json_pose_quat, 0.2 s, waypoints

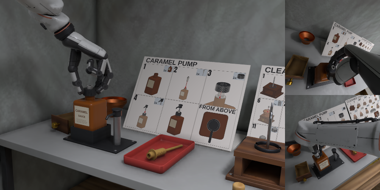R 600 26 180, 1 1 -100, 76 -65 1, 35, tips 21 40 176, 33 95 178, 9 96 177, -14 61 80, -31 59 72. Camera -331 -546 400, 90 37 -22, 38 -92 2
{"arm": {"position": [0.600, 0.026, 0.180], "rotation": [0.000, -0.908, -0.418, -0.007], "gripper": 0.035, "thumb": [0.021, 0.040, 0.176], "index": [0.033, 0.095, 0.178], "middle": [0.009, 0.096, 0.177], "ring": [-0.014, 0.061, 0.080], "little": [-0.031, 0.059, 0.072]}}

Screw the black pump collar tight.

{"arm": {"position": [0.600, 0.027, 0.181], "rotation": [-0.002, -0.974, -0.228, -0.002], "gripper": 0.020, "thumb": [0.026, 0.061, 0.170], "index": [0.032, 0.083, 0.175], "middle": [0.009, 0.086, 0.174], "ring": [-0.015, 0.060, 0.080], "little": [-0.030, 0.059, 0.072]}}
